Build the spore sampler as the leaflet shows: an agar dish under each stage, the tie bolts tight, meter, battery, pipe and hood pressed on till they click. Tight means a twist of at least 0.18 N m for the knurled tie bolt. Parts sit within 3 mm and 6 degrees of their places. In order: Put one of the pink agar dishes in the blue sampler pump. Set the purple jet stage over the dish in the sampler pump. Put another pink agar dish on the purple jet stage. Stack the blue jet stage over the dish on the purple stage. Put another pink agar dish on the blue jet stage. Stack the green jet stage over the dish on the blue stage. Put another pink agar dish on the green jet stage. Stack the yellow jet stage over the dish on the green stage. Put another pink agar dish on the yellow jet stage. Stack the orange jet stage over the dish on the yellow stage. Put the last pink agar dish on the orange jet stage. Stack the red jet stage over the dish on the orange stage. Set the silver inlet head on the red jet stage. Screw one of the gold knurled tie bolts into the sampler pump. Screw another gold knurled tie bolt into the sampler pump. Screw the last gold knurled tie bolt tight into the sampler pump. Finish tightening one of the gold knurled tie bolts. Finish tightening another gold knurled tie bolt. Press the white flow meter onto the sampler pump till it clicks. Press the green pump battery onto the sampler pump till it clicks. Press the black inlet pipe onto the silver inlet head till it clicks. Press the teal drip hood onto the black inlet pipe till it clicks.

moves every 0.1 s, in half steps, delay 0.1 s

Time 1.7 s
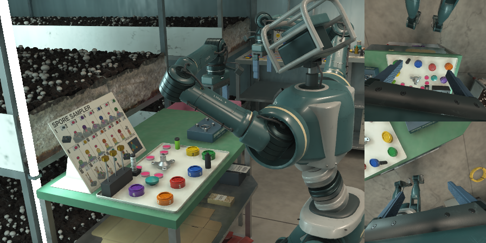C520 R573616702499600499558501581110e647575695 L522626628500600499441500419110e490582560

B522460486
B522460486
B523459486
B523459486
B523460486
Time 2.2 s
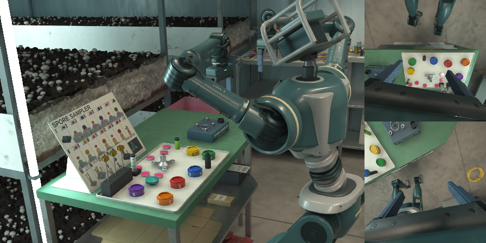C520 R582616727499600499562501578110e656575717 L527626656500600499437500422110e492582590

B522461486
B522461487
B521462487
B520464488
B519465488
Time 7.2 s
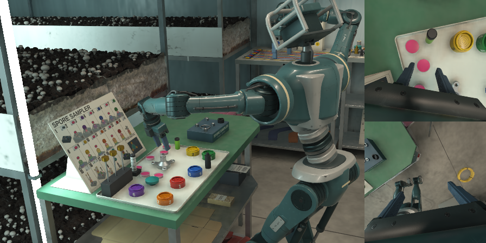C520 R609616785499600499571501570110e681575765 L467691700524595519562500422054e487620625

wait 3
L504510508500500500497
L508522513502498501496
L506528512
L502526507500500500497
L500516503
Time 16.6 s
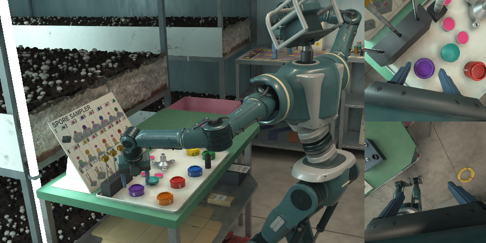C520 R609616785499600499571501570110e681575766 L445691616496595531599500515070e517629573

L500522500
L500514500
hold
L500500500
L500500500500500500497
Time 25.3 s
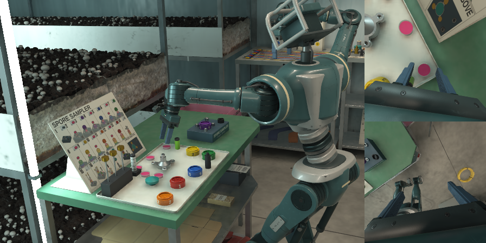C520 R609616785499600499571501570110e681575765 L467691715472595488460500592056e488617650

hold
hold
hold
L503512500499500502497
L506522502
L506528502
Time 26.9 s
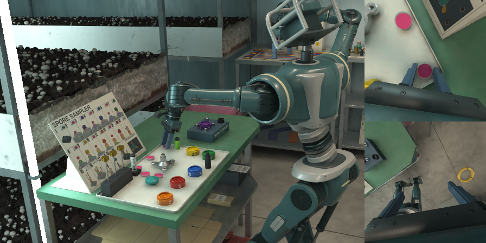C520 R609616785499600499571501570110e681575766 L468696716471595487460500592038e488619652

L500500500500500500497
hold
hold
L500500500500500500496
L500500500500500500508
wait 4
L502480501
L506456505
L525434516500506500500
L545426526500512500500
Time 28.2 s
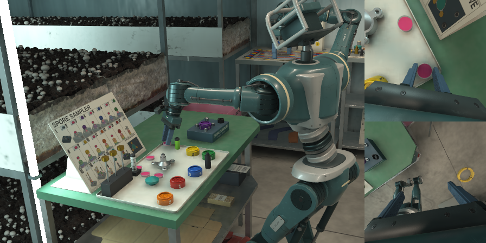C520 R609616785499600499571501570110e681575766 L469690717471595487460500592038e488617651

L566438539500522500500
L577460547500530500500
L588478553498534499500
L594484558498534499500
L596488559500534500500e524486555
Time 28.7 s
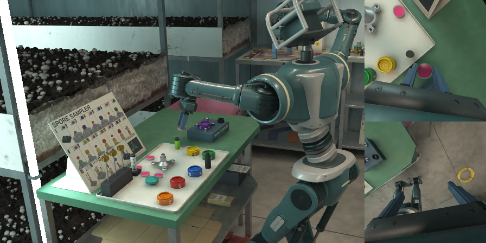C520 R609616785499600499571501570110e681575766 L488678728469595494484501599038e491611657

L594488558501534498500e526486555
L594488555501532498500e530488557
L588488553500528500500
L569492541500522500500
L547496528500516500500
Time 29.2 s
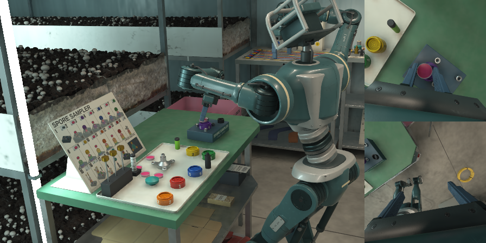C520 R609616785499600500571501570110e681575765 L512675743469595503512501599038e498607672

L524498515501508498500
hold
L500500500
L498500499500500500500
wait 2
L487510500
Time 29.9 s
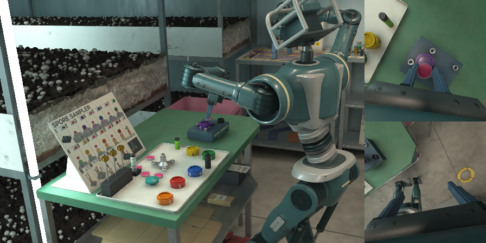C520 R609616785499600499571501570110e681575766 L517675746469595505517500599038e500608676

L476520502
L477524500
L486522502
L494520501
L497516500
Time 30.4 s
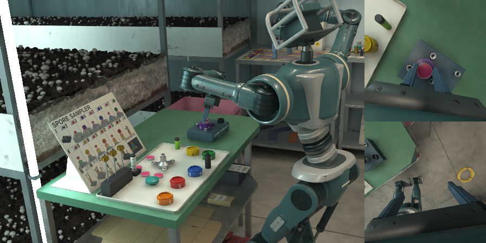C520 R609616785499600499571501570110e681575766 L513679746470595505517500599038e499610676

hold
L500508500
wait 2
L498504499
L498500499500500500510
L498498499
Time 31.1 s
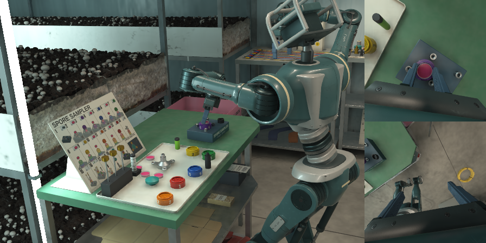C520 R609616785499600499571501570110e681575766 L513680746469595505517500599038e499611676

hold
hold
hold
hold
L498484496
L495468486500506500503
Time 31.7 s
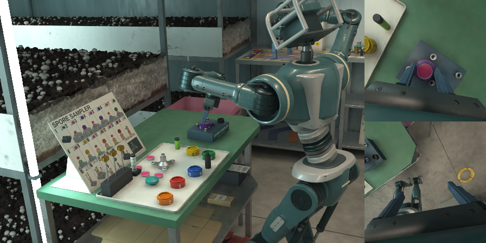C520 R609616785499600499571501570110e681575766 L512680746469595505517500599048e499611676

L485470464500530500500
L476486439500556500505
L468498419500570500500
L467502410500574500503
L471504406500574500500e471504361
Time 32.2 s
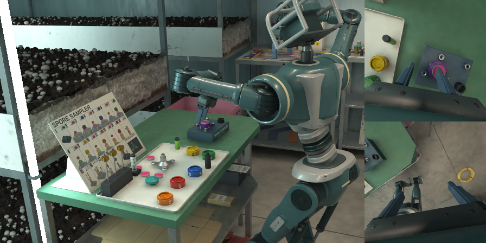C520 R609616785499600499571501570110e681575766 L508675734473595515549500587055e491608658

L476506402499574502500
L480506400497572500500
L481506398497570500505
L484504398500570500500
L488504396500568500503
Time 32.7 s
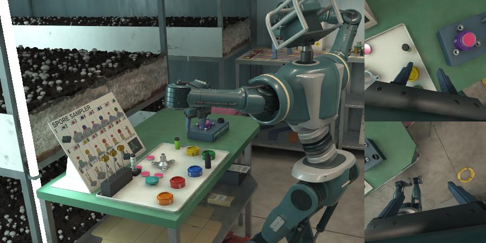C520 R609616785499600499571501570110e681575766 L501676708488595529592500538063e488612620

L492506394497566500500
L495506394497566500500
L496506395499566502500
L497506393500564500505
L499510392497560500500
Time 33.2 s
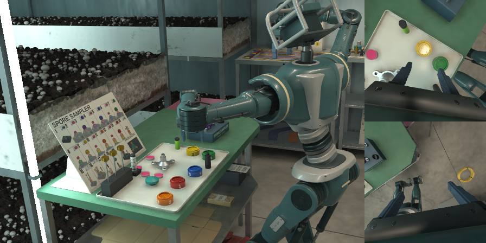C520 R609616785499600499571501570110e681575766 L499677681506595531598500479066e501621588

L501516396497558500500
L502530407497552500500e557526450
L501544418498546499500e548526463
L501542438500534500500e536518475
L502530457499524502503e524506485
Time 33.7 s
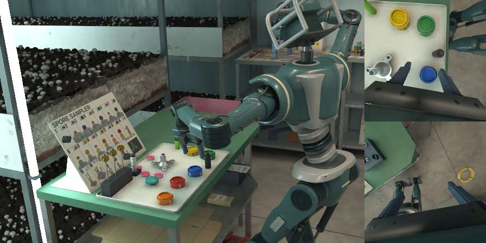C520 R609616785499600499571501570110e681575766 L499683655520595524576500435071e518628572

L501516478
hold
hold
hold
hold
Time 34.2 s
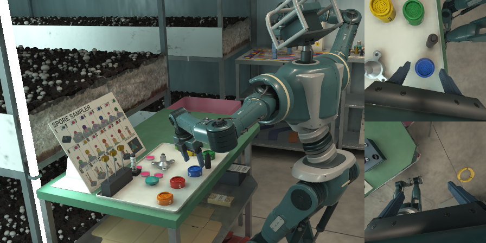C520 R609616785499600499571501570110e681575766 L500687649522595521569500428074e521629570

L501516498500502500497
L503532500
L502538501500500497497
L500534500
L498522499500500500497
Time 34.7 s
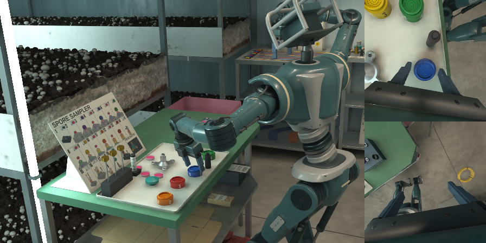C520 R609616785499600499571501570110e681575766 L500692649523595521568500427068e520628571

hold
hold
L500500500500500500497
hold
L500500500500500500497
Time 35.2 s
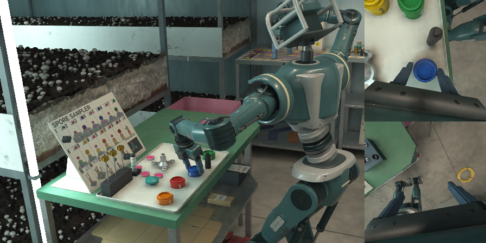C520 R609616785499600499571501570110e681575766 L500695649523595521568500427062e519628571

hold
L502500501500500500497
hold
L500500500500500500497
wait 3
L500480503
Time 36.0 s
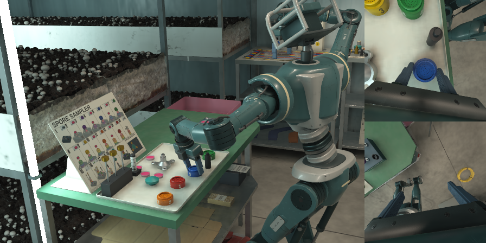C520 R609616785499600499571501570110e681575766 L500695649523595521568500427058e519628571

L502458511
L504434531
L505422554
L508430576
L511448593500498500500
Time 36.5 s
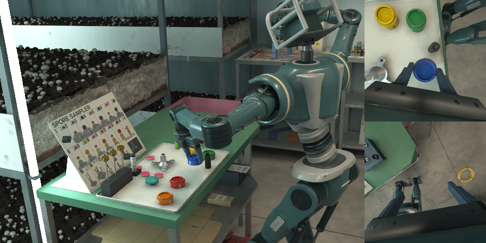C520 R609616785499600499571501570110e681575766 L500683655523595521568500427058e516626574

L514468605
L515484611
L513494612
L512496614e443466607
L512496614e453462612
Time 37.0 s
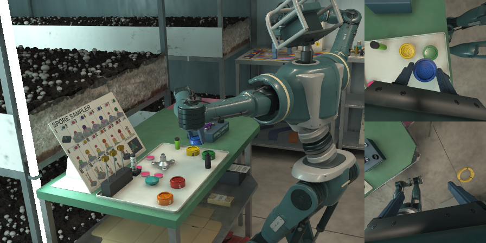C520 R609616785499600500571501570110e681575766 L504675682522595521569499428058e497618596

L511494613503498500500
L512494611
L513494612
L512494614
L512494614500498500500
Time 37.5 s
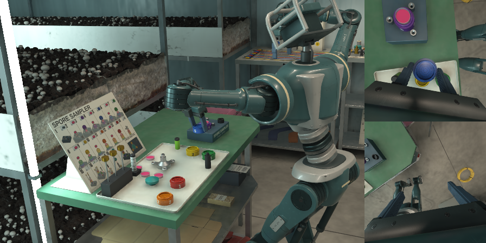C520 R609616785499600500571501570110e681575765 L508674712523595521570499428058e487611626

L511496608
L510496597
L507496578
L505496554
L502498527e508494523
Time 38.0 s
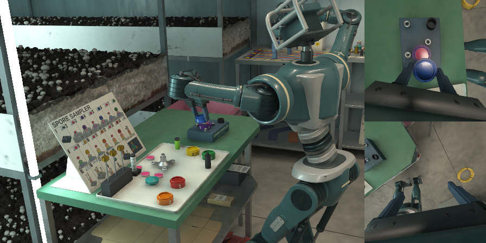C520 R609616785499600500571501570110e681575765 L511673739523595521570499429058e489610653

L498500509
hold
hold
L498500499502500501500
hold
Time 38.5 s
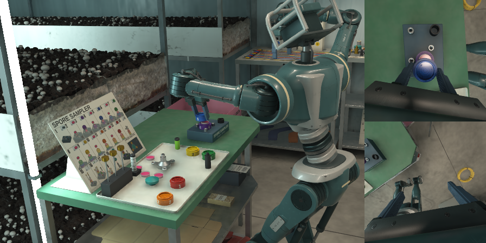C520 R609616785499600499571501570110e681575765 L511673742523595521570499429058e490610656

hold
hold
L512510511
L520520523
L520528523
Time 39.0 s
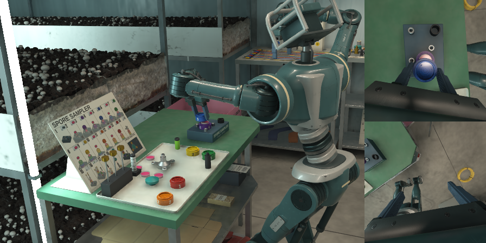C520 R609616785499600499571501570110e681575765 L512673743522595522570500429058e491610657

L511528516
L504524505
L502520501
hold
L500506500
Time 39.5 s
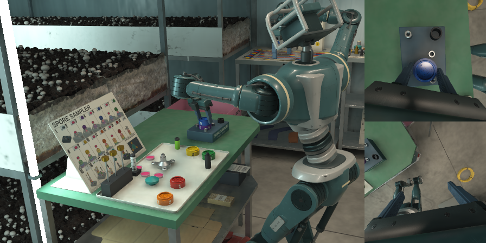C520 R609616785499600499571501570110e681575765 L515679746522595522570500429058e492613661

hold
hold
L501502498
L501500498500500500509
hold
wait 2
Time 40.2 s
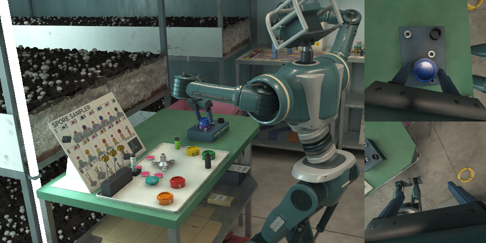C520 R609616785499600499571501570110e681575765 L515680746522595522570500429067e491613661

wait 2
L500478500
L495460496
L480460480498510503500
L462476461495520504497
L442494444495528506500
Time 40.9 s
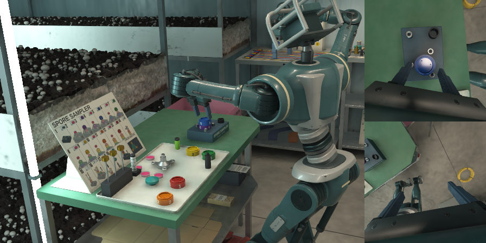C520 R609616785499600499571501570110e681575765 L512673744522596520567500425066e491611659

L432512434496534509500e488500456
L428522429494536511500
L427522431494536511497
L425522429494536511500
L425522429494538511500
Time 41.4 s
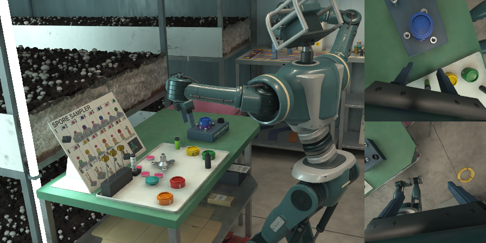C520 R609616785499600499571501570110e681576765 L494676726518598510541502409061e488611647

L427520431494538511500
L429520432496536509497
L429522435497534510500
L429524435497534510500e498504466
L427528433499536512500
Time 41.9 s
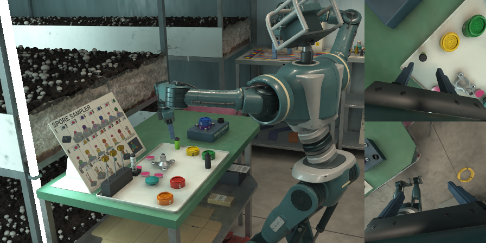C520 R609616785499600499571501570110e681576765 L475682708511599502509501400058e487615636

L426530432499536512497
L427534433500536510500
L433530440500532510500
L448522453501526508500
L466514469501518506500
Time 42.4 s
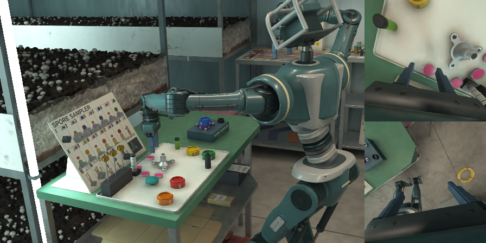C520 R609616785499600499571501570110e681575766 L456690691502600499478500402055e487618626

L482508484499510504500
hold
hold
hold
hold
L499512504501498498497
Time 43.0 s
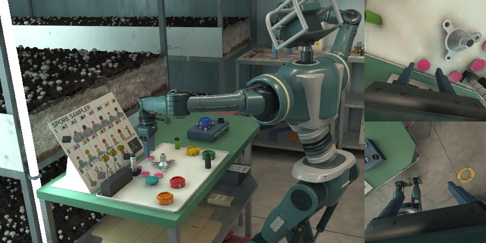C520 R609616785499600499571501570110e681575766 L453692688500600499472499404055e487619624

L500524507503498500496
L501528506502500501497
L500524503
hold
L500506500
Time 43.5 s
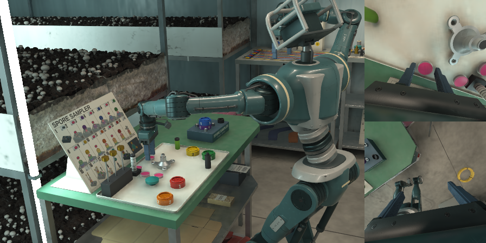C520 R609616785499600499571501570110e681575765 L453697689500600500472500404049e487621625

hold
L500500500500500500497
L500500500500500500496
L500500500500500500497
hold
